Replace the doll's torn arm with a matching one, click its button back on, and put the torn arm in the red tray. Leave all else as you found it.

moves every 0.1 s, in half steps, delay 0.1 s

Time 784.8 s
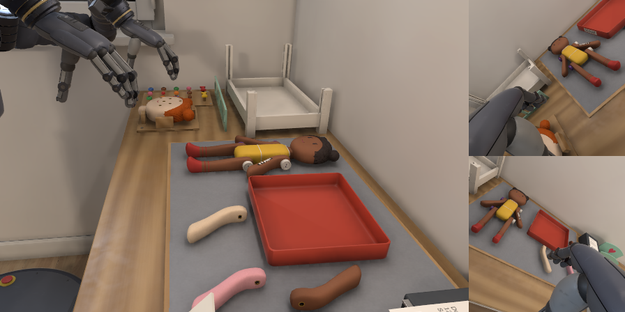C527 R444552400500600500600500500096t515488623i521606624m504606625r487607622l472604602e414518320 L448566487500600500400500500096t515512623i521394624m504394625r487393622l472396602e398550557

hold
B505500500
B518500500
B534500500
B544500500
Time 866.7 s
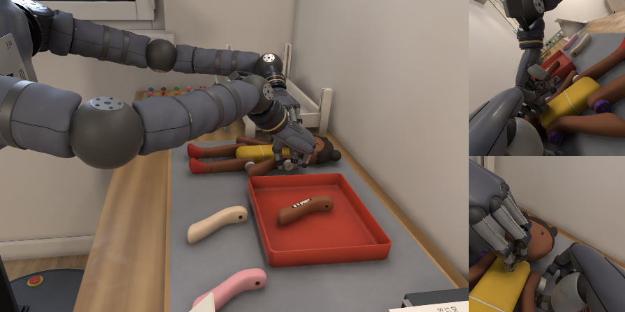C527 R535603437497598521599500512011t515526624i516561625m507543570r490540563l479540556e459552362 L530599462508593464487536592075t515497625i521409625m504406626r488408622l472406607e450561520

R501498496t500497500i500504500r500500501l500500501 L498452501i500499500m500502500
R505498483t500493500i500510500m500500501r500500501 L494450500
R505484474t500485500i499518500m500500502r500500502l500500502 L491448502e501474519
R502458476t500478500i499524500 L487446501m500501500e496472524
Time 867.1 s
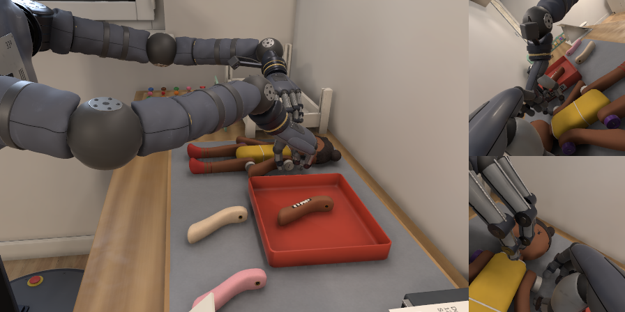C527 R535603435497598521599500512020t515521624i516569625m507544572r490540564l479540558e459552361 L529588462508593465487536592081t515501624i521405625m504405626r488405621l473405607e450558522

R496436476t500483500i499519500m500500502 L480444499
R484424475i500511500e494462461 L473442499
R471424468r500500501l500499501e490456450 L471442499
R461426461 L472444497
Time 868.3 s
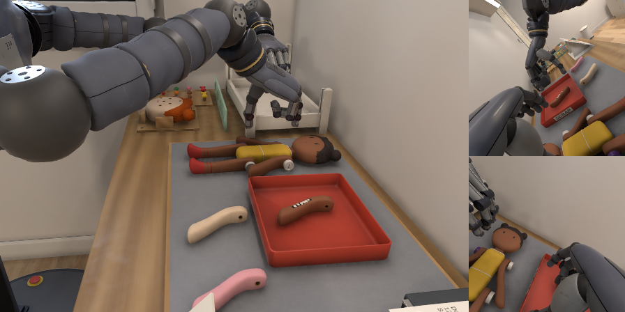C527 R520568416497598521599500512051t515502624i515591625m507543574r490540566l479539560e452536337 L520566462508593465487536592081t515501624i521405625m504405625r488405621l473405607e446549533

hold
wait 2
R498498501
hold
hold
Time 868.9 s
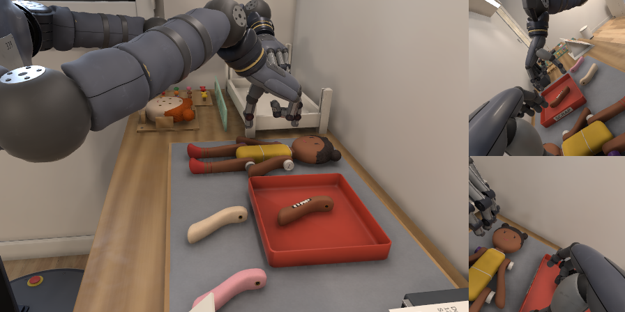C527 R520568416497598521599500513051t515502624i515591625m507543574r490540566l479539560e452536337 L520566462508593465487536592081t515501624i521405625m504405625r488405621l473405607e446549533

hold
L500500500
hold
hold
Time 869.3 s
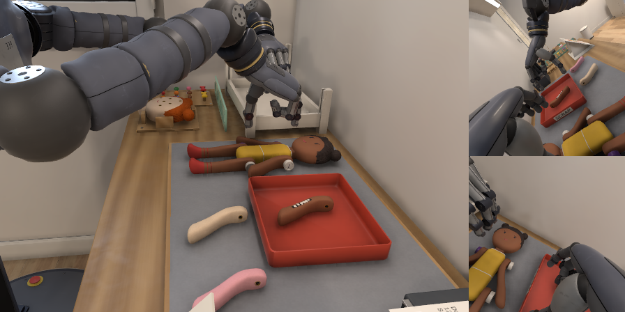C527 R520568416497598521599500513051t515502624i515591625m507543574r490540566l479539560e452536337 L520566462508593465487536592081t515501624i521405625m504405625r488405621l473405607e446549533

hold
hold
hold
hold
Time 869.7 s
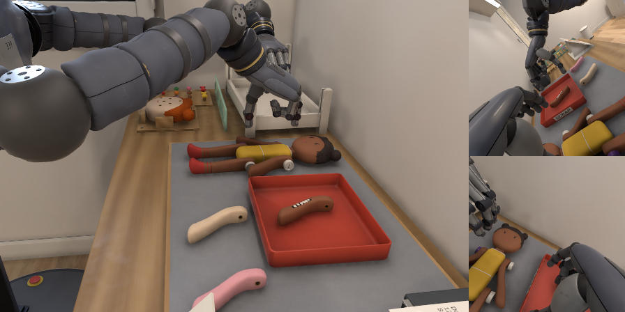C527 R520568416497598521599500513051t515502624i515591625m507543574r490540566l479539560e452536337 L520566462508593465487536592081t515501624i521405625m504405625r488405621l473405607e446549533

done
